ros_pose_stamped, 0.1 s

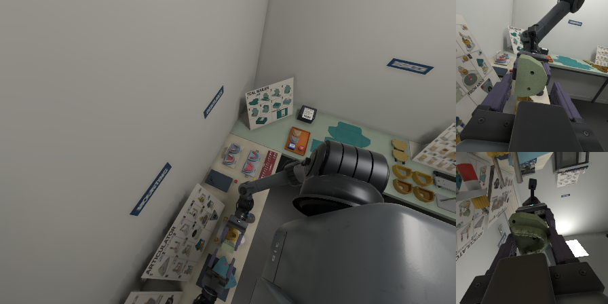R 166 -24 176, 0 100 0, -100 0 0, 61. L 164 27 177, 1 -100 0, -100 -1 1, 76. Base. Camera 188 -58 1018, 21 -43 -88, -90 -43 0
right_pose: {position: {x: 0.1658, y: -0.0245, z: 0.1764}, orientation: {x: -0.500, y: 0.500, z: 0.500, w: 0.500}}
right_gripper: {position: 0.0608}
left_pose: {position: {x: 0.1643, y: 0.0271, z: 0.1774}, orientation: {x: 0.503, y: -0.498, z: 0.499, w: 0.500}}
left_gripper: {position: 0.0759}
base: {forward: 0.0000, left: 0.0000, turn_left: 0.000}

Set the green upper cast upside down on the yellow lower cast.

right_pose: {position: {x: 0.1659, y: -0.0246, z: 0.1768}, orientation: {x: -0.500, y: 0.499, z: 0.500, w: 0.500}}
right_gripper: {position: 0.0508}
left_pose: {position: {x: 0.1648, y: 0.0141, z: 0.1764}, orientation: {x: 0.502, y: -0.501, z: 0.501, w: 0.497}}
base: {forward: -0.0001, left: -0.0002, turn_left: 0.000}
